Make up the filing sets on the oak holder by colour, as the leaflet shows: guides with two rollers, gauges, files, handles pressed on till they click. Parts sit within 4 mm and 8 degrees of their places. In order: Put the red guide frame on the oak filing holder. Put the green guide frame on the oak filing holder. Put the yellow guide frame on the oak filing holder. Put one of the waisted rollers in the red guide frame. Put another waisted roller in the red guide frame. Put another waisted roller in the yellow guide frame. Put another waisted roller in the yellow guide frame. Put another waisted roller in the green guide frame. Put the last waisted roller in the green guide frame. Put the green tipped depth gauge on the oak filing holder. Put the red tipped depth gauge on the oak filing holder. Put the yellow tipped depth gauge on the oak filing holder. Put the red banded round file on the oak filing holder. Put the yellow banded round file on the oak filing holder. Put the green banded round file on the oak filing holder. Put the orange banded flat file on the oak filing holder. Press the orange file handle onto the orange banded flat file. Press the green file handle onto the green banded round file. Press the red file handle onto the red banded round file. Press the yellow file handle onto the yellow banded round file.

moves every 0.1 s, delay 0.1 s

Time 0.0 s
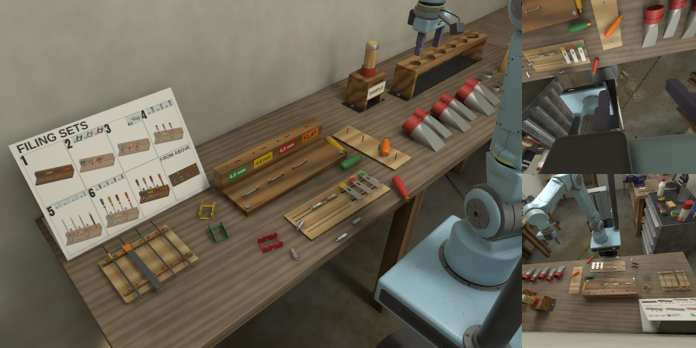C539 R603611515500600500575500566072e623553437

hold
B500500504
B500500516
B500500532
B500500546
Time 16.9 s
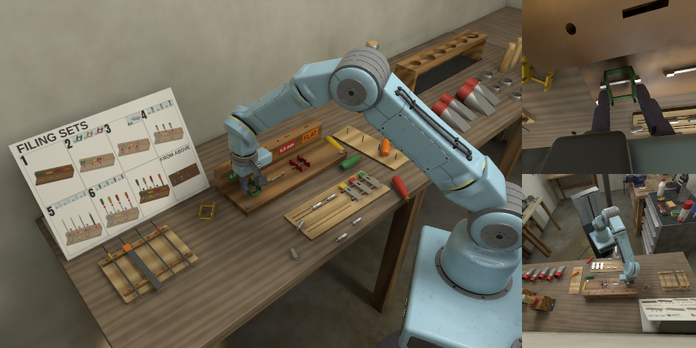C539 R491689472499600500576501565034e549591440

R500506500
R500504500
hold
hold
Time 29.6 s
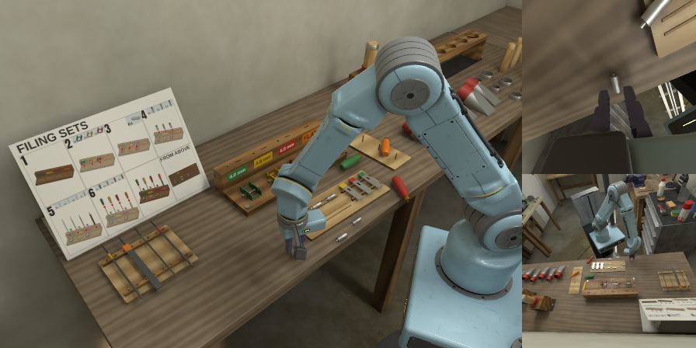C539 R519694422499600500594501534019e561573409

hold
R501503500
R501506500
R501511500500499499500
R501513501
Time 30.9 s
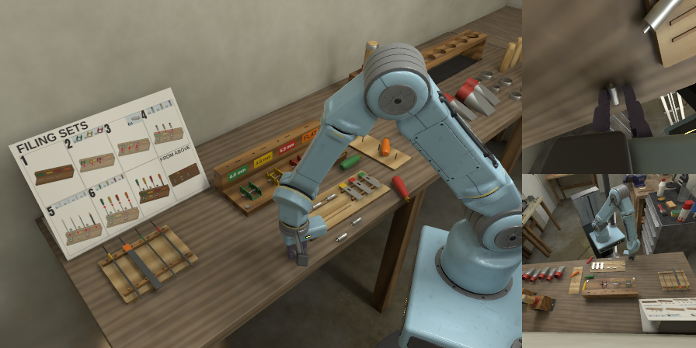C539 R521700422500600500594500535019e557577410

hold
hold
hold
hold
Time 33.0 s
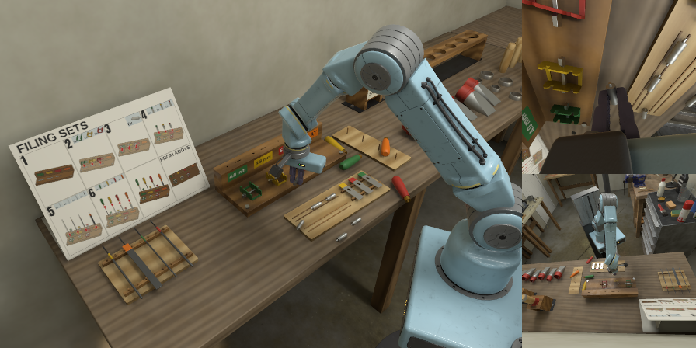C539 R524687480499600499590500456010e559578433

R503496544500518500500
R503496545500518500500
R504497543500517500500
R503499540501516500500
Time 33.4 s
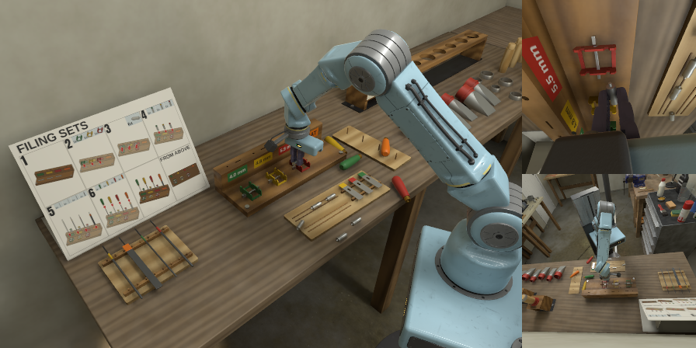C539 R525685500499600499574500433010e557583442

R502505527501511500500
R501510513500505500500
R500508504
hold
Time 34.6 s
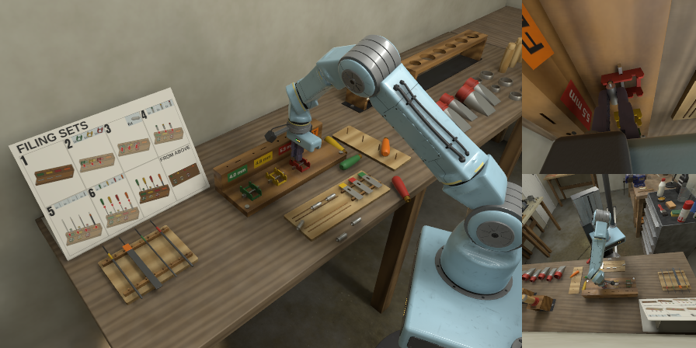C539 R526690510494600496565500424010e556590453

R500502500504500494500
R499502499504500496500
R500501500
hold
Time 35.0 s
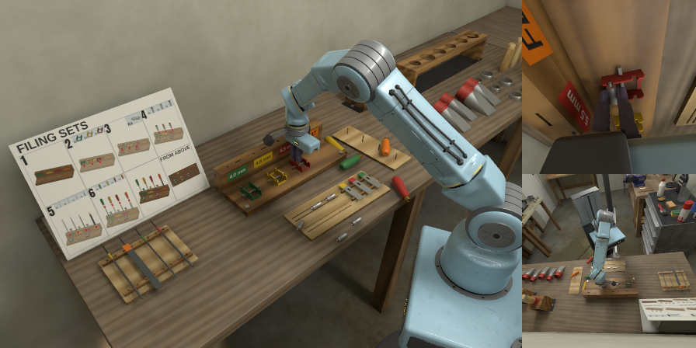C539 R526691509499600500565500424010e554591450

hold
R500502500
R500504500
R500504500
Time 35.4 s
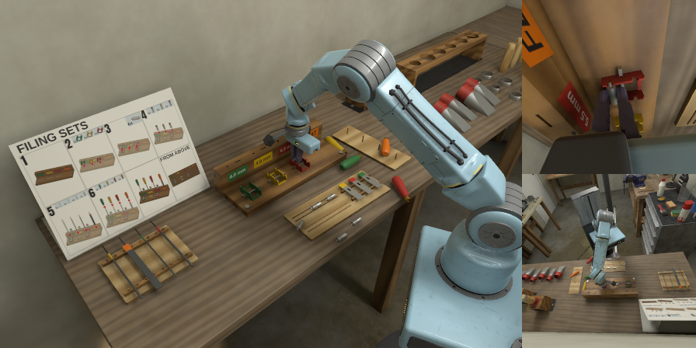C539 R526692510499600500564501424010e554591450

R500502500
hold
hold
R500500500500500499510
R500500500500500499506
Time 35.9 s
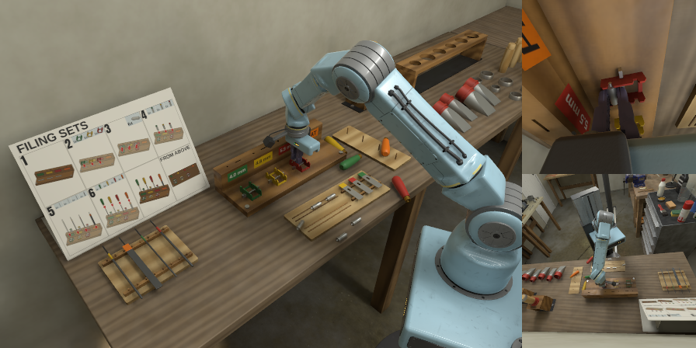C539 R526692510499600500564501424010e553592451

hold
hold
hold
hold
R499500501
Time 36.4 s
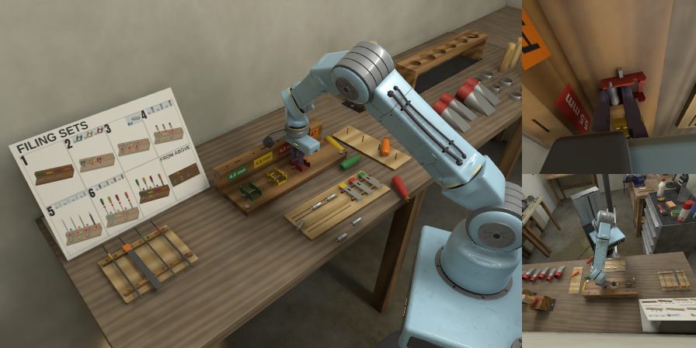C539 R526692510500600500565500424017e553592450

hold
hold
hold
R500496500
R500490499
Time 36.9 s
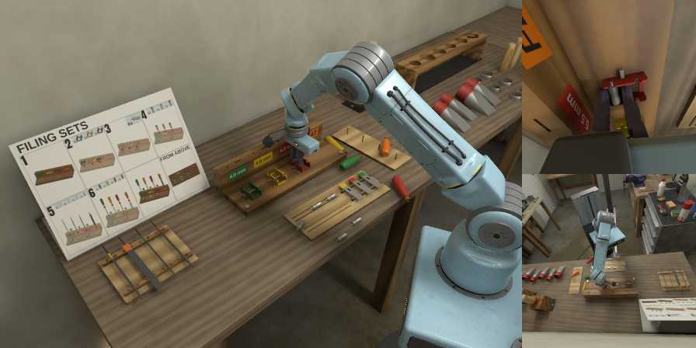C539 R526692510500600500565500424017e553593451

R502483493
R505480484500500501503
R510487470
R514496458
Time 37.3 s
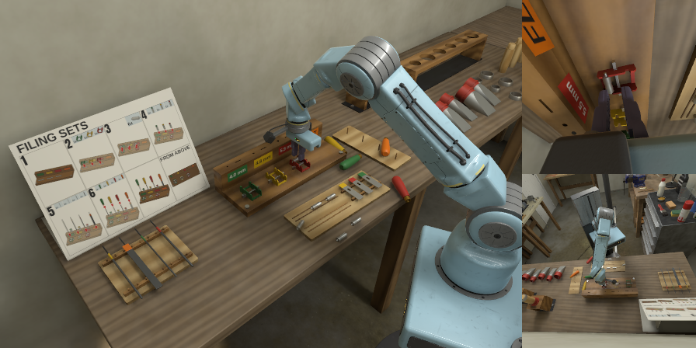C539 R527686507499600500564500424018e555587447

R517502451500501499500
R518504450
R517504449
R518504448499501500500
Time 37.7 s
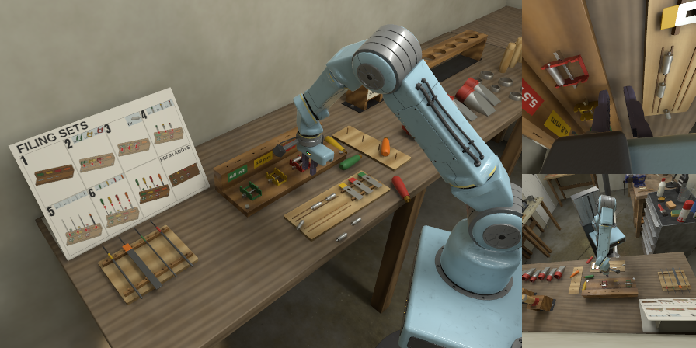C539 R534686487500600500564501423020e560578435

R518504449
R518504448
R517504449500501500500
R517505449
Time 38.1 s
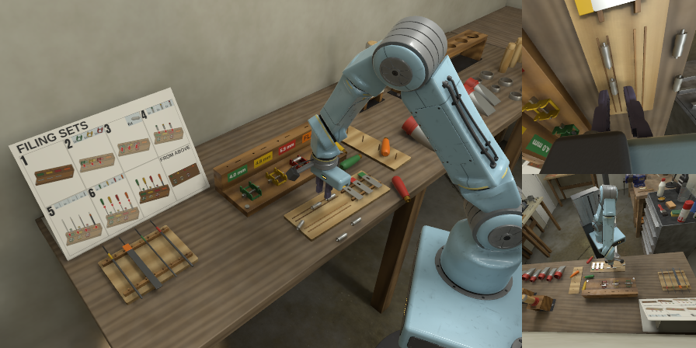C539 R542688464500600500563500422020e566571423

R517505451
R516506454499501499500
R511510468
R505513484
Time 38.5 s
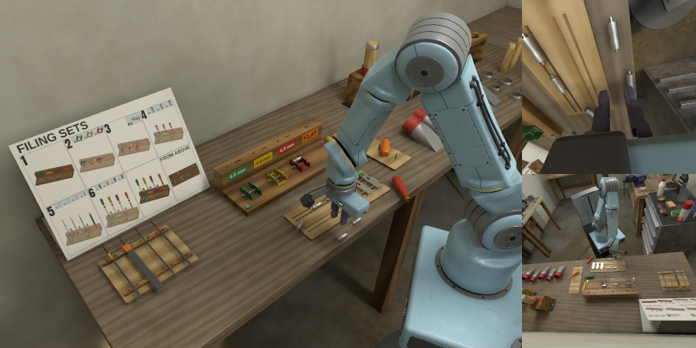C539 R550690443500600500562500421020e571566414

R502509495500500500500
hold
hold
hold
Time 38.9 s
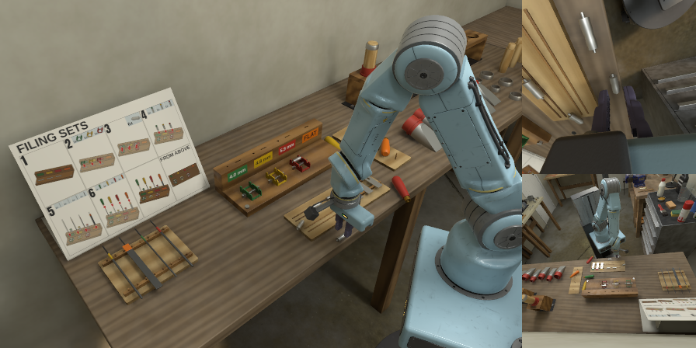C539 R551694439500600500562500421020e569567414

R500503500
R500507499
R500511499
R500513499
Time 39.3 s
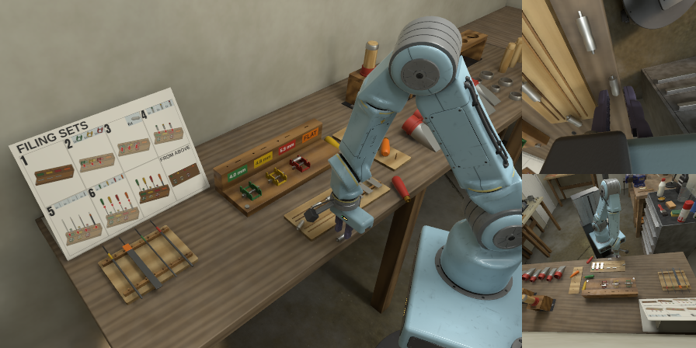C539 R551696439500600500562500421020e568568415

R500511499
R501507498500499500500
hold
hold
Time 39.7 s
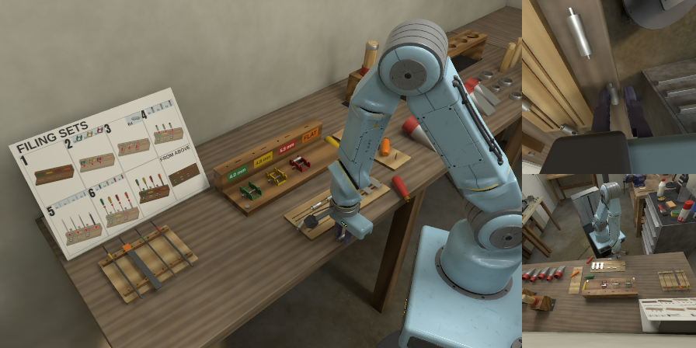C539 R551700438500600500562500422020e565570419

hold
R500500500500500500480
hold
hold
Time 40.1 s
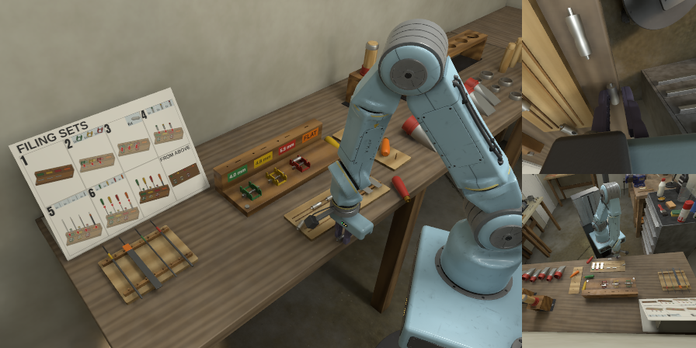C539 R551700438500600500562500422012e565570419

hold
hold
hold
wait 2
R499490503
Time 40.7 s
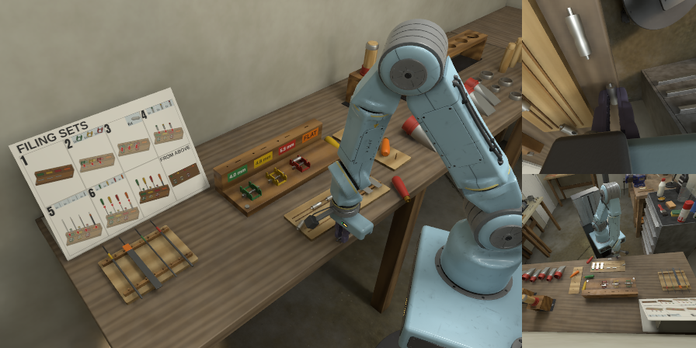C539 R551700438500600500562500422010e565570419

R498481508
R494480520
R490484533
R487489543500499500500
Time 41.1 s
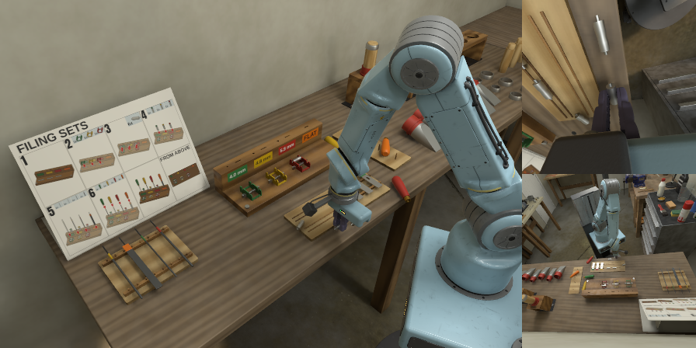C539 R549693444500600500562500422010e569568416

R486492548
R485494551e492509526
R485494550500499500500
R484493552
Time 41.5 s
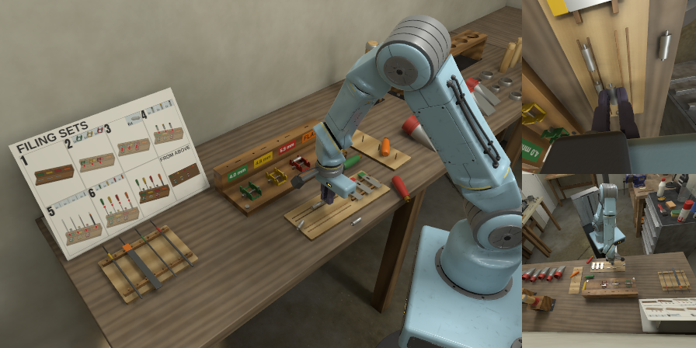C539 R543689465500600500563500422010e566570423

R484493552
R485493550501499500500
R485494550
R485495549500499500500
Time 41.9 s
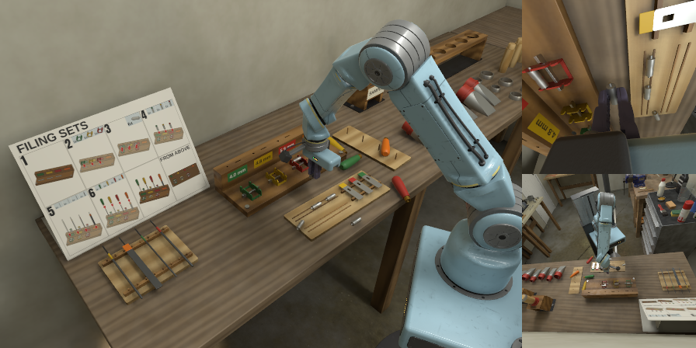C539 R536686487500600500564500424010e562576434

R486497545
R491504530
R496509515
R498508505
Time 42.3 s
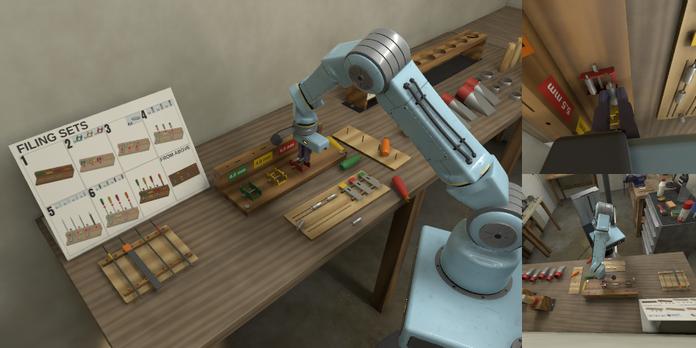C539 R531686503500600499565499424010e558584445

hold
hold
hold
R500502499499500502500
R500505499497500504500
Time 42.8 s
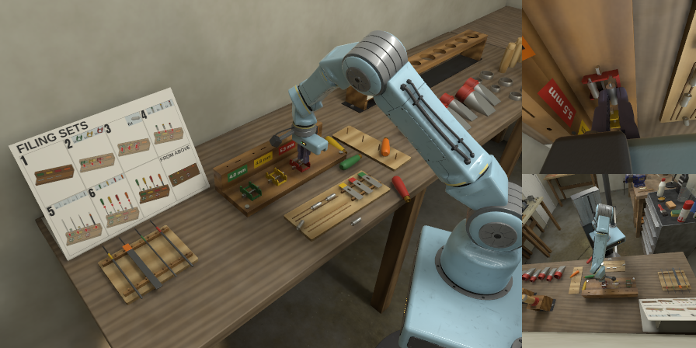C539 R531688504500600500565500424010e557585446

R501506500497500504500
R500505500498500503500
R500503500
R501502501500500500500
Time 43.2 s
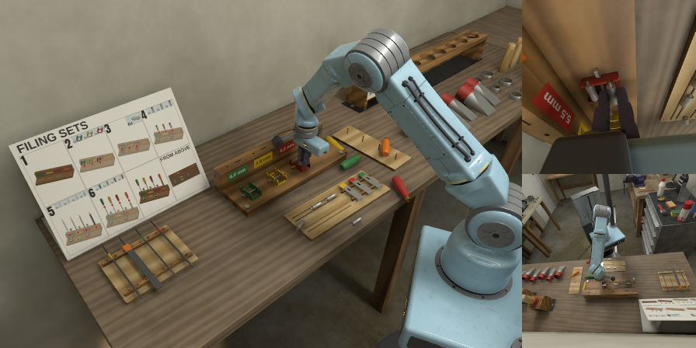C539 R531690504495600496565500424010e559585450

R501502500502500497500
R500502500504500495500
R499501500504500496500
hold
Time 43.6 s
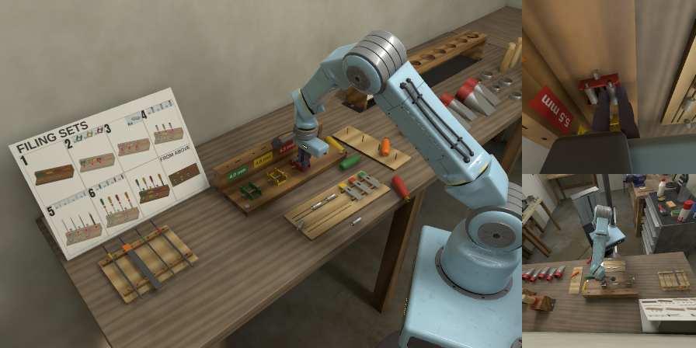C539 R531691504498600499565500424010e557587448

hold
hold
R500502500
R500504500
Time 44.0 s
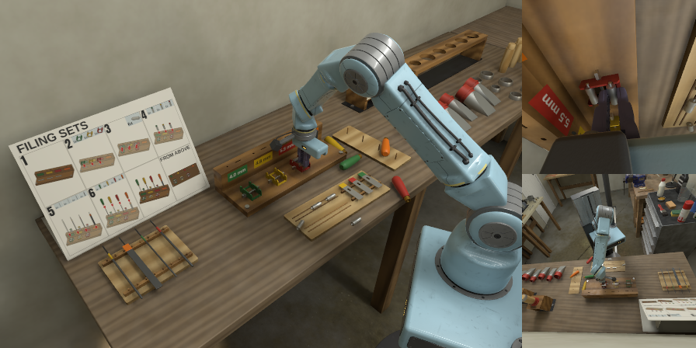C539 R531691504500600501565501424010e556587447

R500504500
R500503500
hold
hold
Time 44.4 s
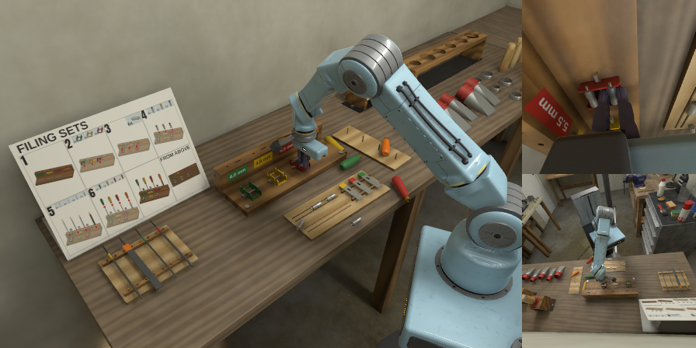C539 R531692504500600501565501424010e556588447

R500500500500500500510
R500500500500500500506
hold
hold
hold
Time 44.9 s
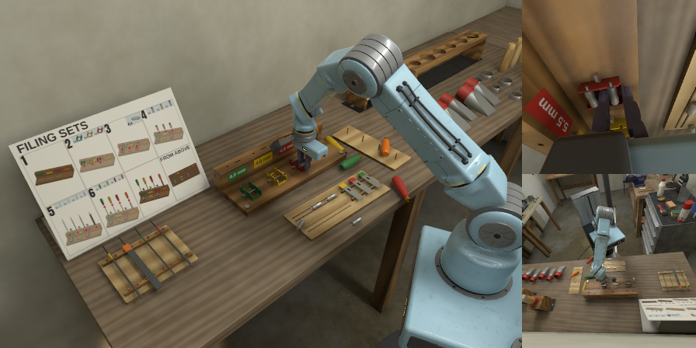C539 R531692504500600501565501424017e556588448

hold
R499500501
hold
hold
hold
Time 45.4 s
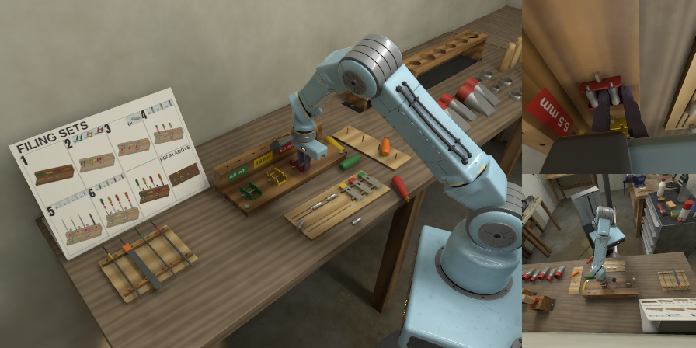C539 R531692504500600501565501424017e555588448

R500496500
R500492499
R502485495
R506481489500500500503
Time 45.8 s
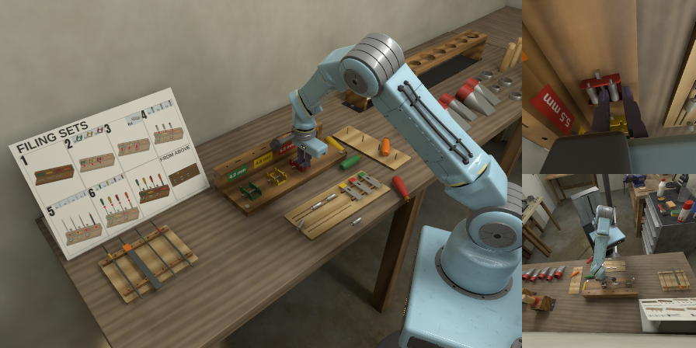C539 R531690504500600500565500424017e556587447

R513486478500501500500
R518495467
R521501460499501500500
R523503458
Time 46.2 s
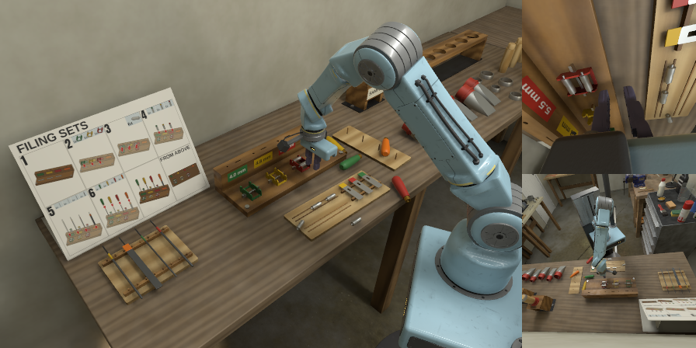C539 R537685493499600500564501423020e561579440

R523505459500501500500
R521508461500502500500
R514511474
R507512487
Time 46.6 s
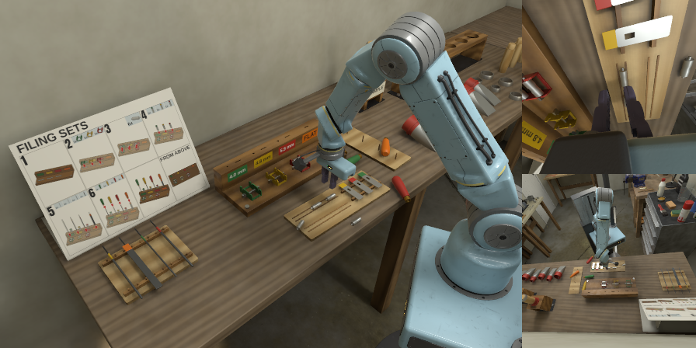C539 R547688476499600500562501422020e566572432

R502508496
hold
hold
hold
R500503500
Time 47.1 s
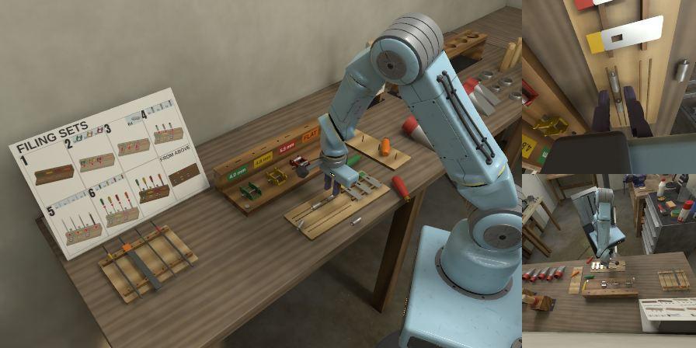C539 R548691474499600500562500422020e566572432

R500507500
R500511500
R501513500
R501511499
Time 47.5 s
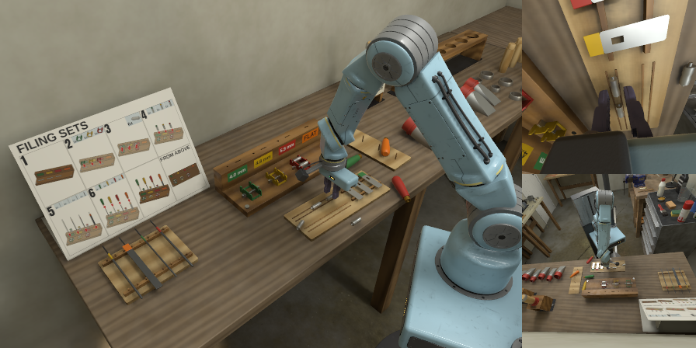C539 R548695474499600500562500422020e564574434

R501506498
R501502498
R501501499499500500500
hold
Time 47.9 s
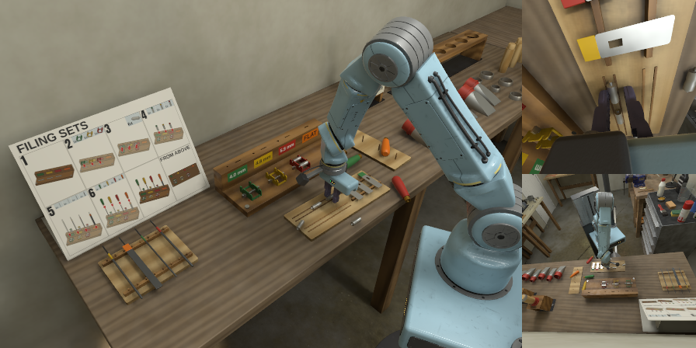C539 R548697473499600500562500422020e563575436

R500500500500500500480
hold
hold
hold
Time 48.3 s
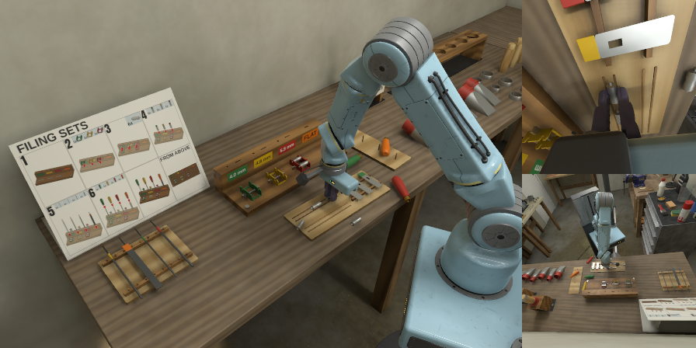C539 R548697473499600500562500422011e563575436

hold
hold
R498490502
R493481504
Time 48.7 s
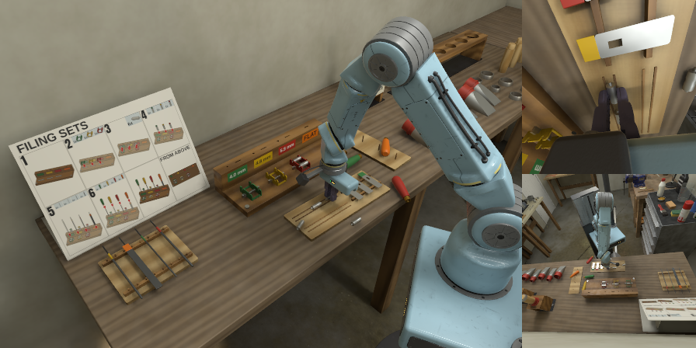C539 R548697473500600499562500422010e563575436

R482480509
R470484516500499500500
R461488521
R456491523500499500500
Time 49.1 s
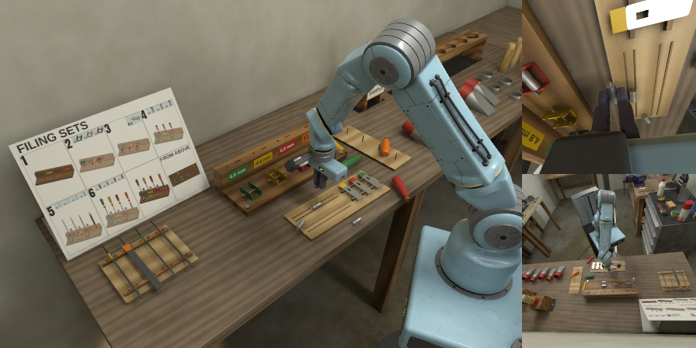C539 R538688478499600499563500422010e563574432

R453493524500498500500
R454493524
R456494524501499500500
R459497522
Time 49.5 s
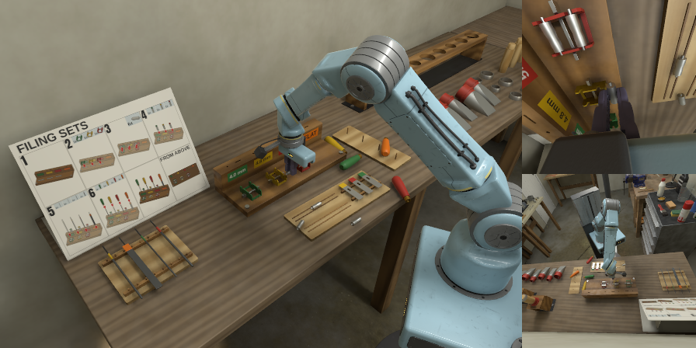C539 R518685488500600499564499423010e554583434

R473504515500499501500
R487509507500499501500
R496507502
hold
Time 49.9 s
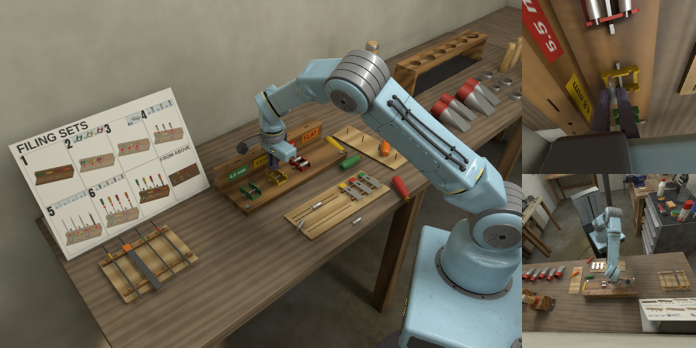C539 R508687494500600499565500424010e548591438

hold
R500500500
hold
R500502500499500501500
R499504500498500503500
R499505500497500504500
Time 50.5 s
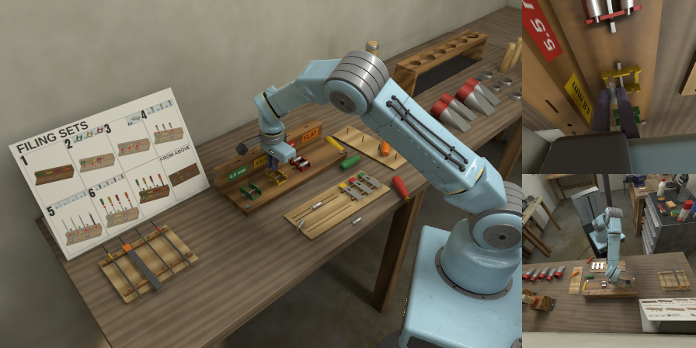C539 R508687494499600499565500424010e548592439

R500505500497500503500
R501504500
R501503501
R501502500501500499500
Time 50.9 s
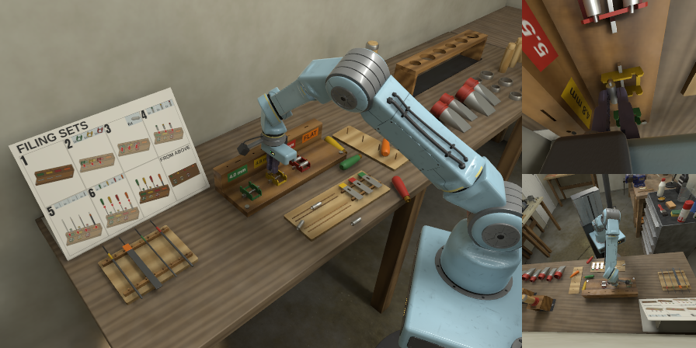C539 R508690494495600496565500424010e549592442

R500502500504500496500
R499502500504500495500
R499501500
R501500501501500499500
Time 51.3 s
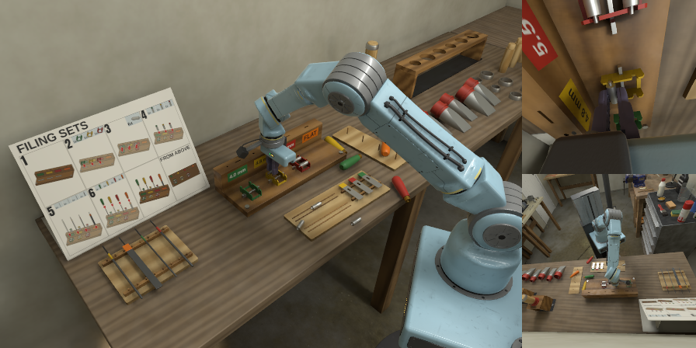C539 R508690494499600499565500424010e547594439

hold
hold
R500502500
R500504500
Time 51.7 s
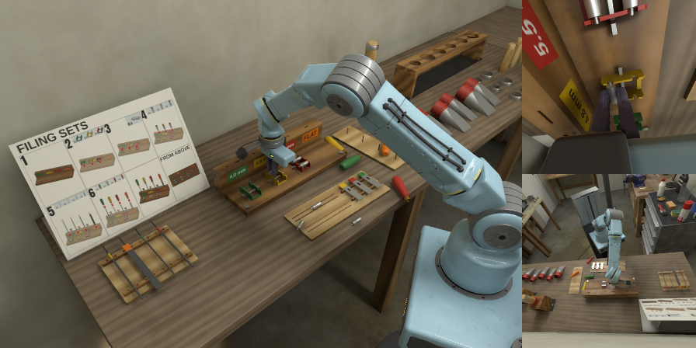C539 R508691494500600500565500424010e546594439

R500504500
R500502500
hold
hold
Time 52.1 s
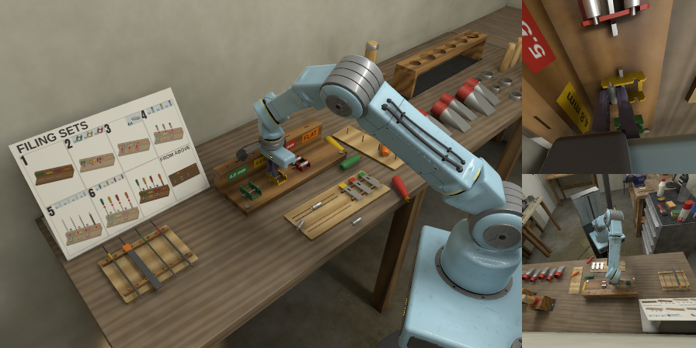C539 R508692494500600500565500424010e546594439

hold
R500500500500500500510
R500500500500500500506
hold
hold
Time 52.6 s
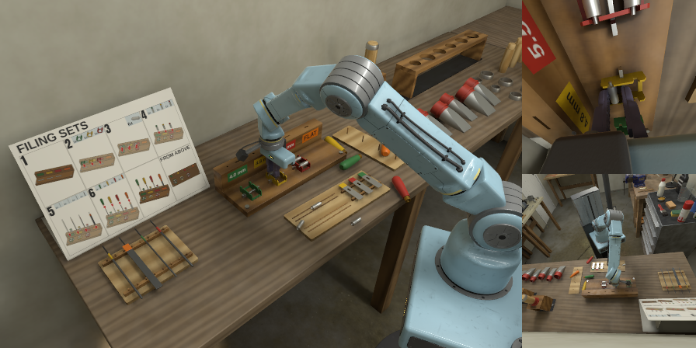C539 R508692494500600500565500424017e546594439

hold
R499500501
hold
R499501501
hold
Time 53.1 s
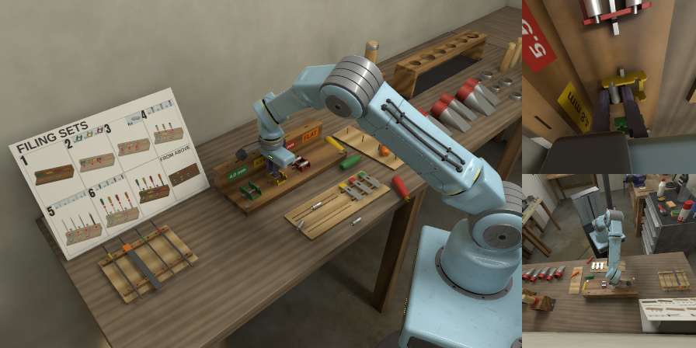C539 R508692494500600500565500424017e546595439

hold
hold
R500496500
R501492500
R503485497
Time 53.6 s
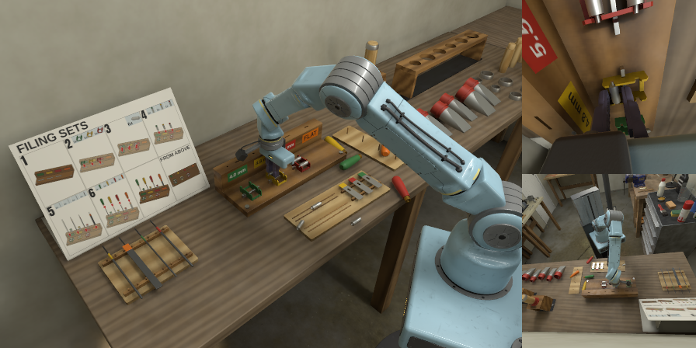C539 R508692494500600500565500424017e546595439

R507481493500500500503
R515485484500501500500
R523493476
R528499471499501500500
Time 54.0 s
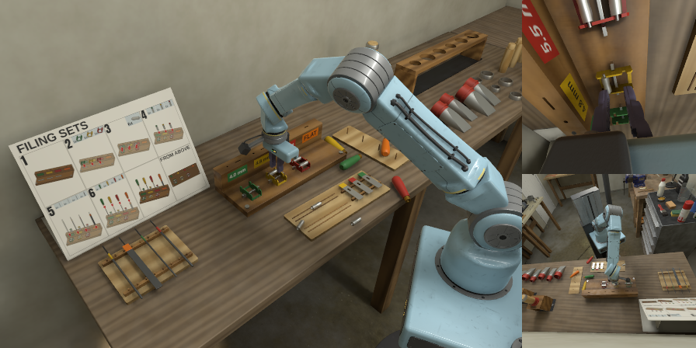C539 R511685491500600500565500424020e550588435

R532503468499501500500
R533504467500502500500
R533504466
R532505468500501500500
